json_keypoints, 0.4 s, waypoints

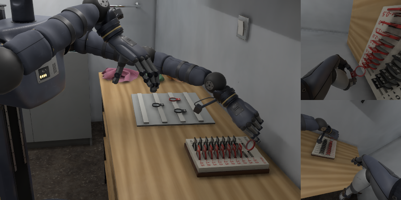R 496 -119 314, 0 0 -100, 100 0 0, 96, tips 15 -12 123, 21 106 124, 4 106 125, -13 107 122, -28 104 102. L 836 94 100, 61 27 -74, -42 91 -2, 9, tips 16 -30 124, 15 -64 125, 7 -44 67, -10 -42 59, -22 -40 54. Base. Camera 803 -914 627, -29 87 -39, 95 32 3
{"right": {"points": [495.6, -119.4, 433.7, 437.5, -119.4, 313.7, 553.5, -119.4, 313.7], "thumb": [14.9, -12.0, 123.1], "index": [21.1, 105.6, 124.2], "middle": [4.0, 106.3, 125.3], "ring": [-12.5, 106.7, 121.6], "little": [-28.1, 104.4, 102.2]}, "left": {"points": [762.8, 61.7, 188.8, 830.2, 107.5, 99.5, 842.4, 81.4, 100.0], "thumb": [15.6, -30.0, 124.0], "index": [15.1, -63.7, 125.1], "middle": [6.8, -43.9, 66.6], "ring": [-10.4, -41.6, 59.4], "little": [-21.7, -40.4, 53.6]}, "base": [0.0, 0.0, 0.000]}

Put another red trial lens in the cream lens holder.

{"right": {"points": [495.3, -118.4, 433.8, 437.3, -118.4, 313.8, 553.3, -118.4, 313.8]}, "left": {"points": [762.6, 62.9, 170.0, 831.2, 104.4, 80.2, 839.7, 86.3, 80.6], "thumb": [15.7, -33.4, 123.2], "index": [15.4, -60.5, 124.2], "middle": [6.7, -43.9, 67.0], "ring": [-10.5, -41.5, 59.7], "little": [-20.7, -40.3, 54.5]}}
